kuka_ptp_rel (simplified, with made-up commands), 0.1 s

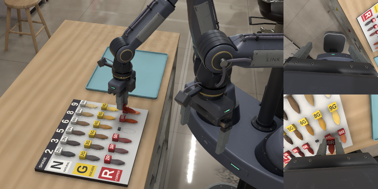R joints -22 15 -44 116 -12 46 52, 360 -335 921, -1 0 -100, -91 -42 1, 23. L joints -32 19 -5 78 -16 92 28, 432 109 1153, 0 0 -100, 0 -100 0, 110. Torso joints 493. Camera 952 540 1748, -49 -63 -59, -80 59 3

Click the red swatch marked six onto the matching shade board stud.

R: PTP_REL {A1 0.19, A2 2.32, A3 1.91, A4 -0.97, A5 0.63, A6 -0.70, A7 -2.50}
R: GRIP(0.0)
